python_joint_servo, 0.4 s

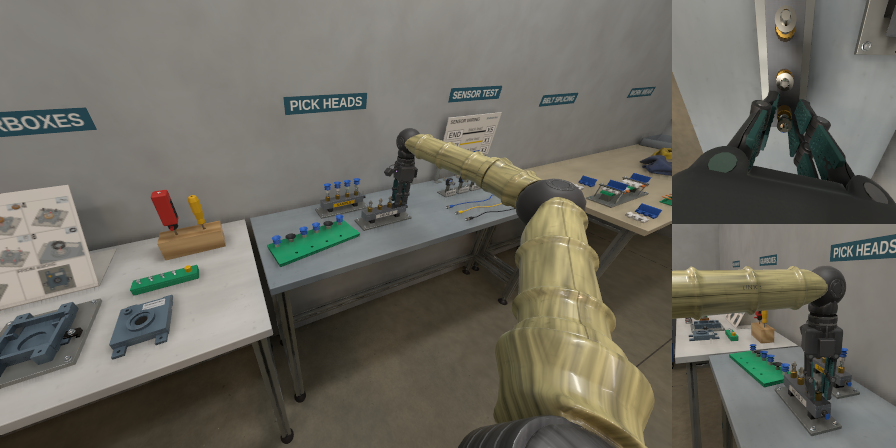R joints 105 66 76 65 -84 -92 112, 792 -723 947, 0 0 -100, 93 -38 0, 24. Torso joints 555. Camera 128 -46 1424, 73 -41 -55, -50 -87 0
arm.servo_j([1.829, 1.145, 1.327, 1.143, -1.468, -1.605, 1.948])
arm.gripper.move(0.024)
torso.move(0.555)

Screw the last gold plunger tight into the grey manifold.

arm.servo_j([1.806, 1.149, 1.364, 1.149, -1.489, -1.613, 1.112])
torso.move(0.557)
